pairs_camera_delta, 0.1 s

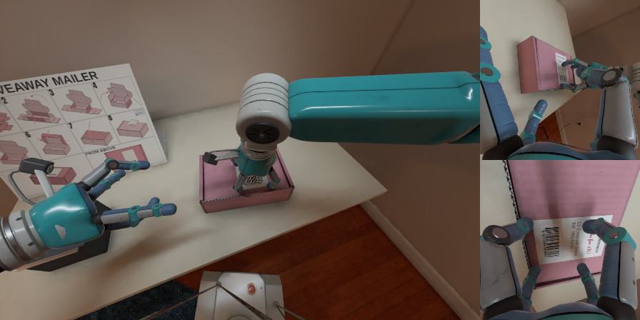R 30 32 399, -1 44 90, 58 -73 36, 83, tips 0 -51 123, 46 0 123, 0 45 123, -52 0 123. L -164 45 285, 62 -31 72, -3 -92 -38, 58, tips 0 36 123, 96 0 109, 0 -36 123, -95 0 110. Base. Head 3 50. Camera 426, -3 -64 -77

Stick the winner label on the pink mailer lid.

R: position x=+0 y=-15 z=-16 grip=-3 thumb thumb_x=+0 thumb_y=+4 thumb_z=+0 index index_x=+0 index_y=+0 index_z=+0 middle middle_x=+0 middle_y=+1 middle_z=+0 ring ring_x=+4 ring_y=+0 ring_z=+1 | L: position x=-1 y=+0 z=+1 rotation rx=-0.1 ry=-0.1 rz=-0.1 grip=+2 thumb thumb_x=+0 thumb_y=+1 thumb_z=+0 index index_x=+0 index_y=+0 index_z=+1 middle middle_x=+0 middle_y=-1 middle_z=+0 ring ring_x=-2 ring_y=+0 ring_z=-2
